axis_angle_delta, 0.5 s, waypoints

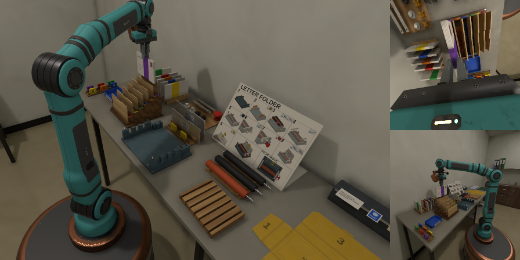R 547 251 310, 0 0 -100, -100 8 0, 10. Camera -162 -809 802, 58 56 -59, 72 -69 6

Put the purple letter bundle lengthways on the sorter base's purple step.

position: 0.1 0.0 -3.5; gripper: 0.0
